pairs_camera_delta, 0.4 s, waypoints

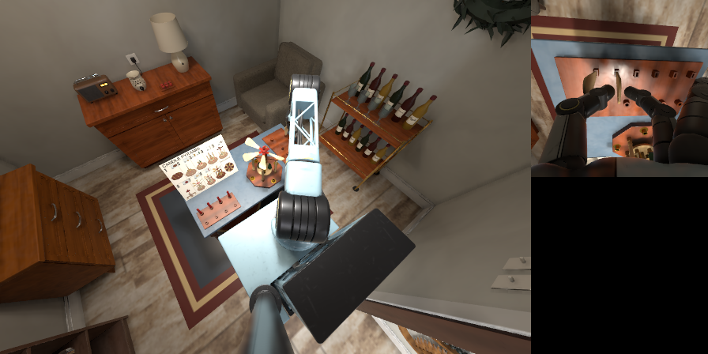R 202 -361 1370, 4 54 84, 59 67 -46, 15, tips 0 -20 176, 30 121 160, 0 18 178, -30 123 159. Camera 1150, 0 -49 -87

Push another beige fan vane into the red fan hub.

position x=+0 y=+3 z=+4 rotation rx=+0.2 ry=+0.0 rz=+0.0 grip=-13 thumb thumb_x=+0 thumb_y=+8 thumb_z=+0 index index_x=+0 index_y=+4 index_z=-4 middle middle_x=+0 middle_y=-7 middle_z=+0 ring ring_x=+0 ring_y=+2 ring_z=-2
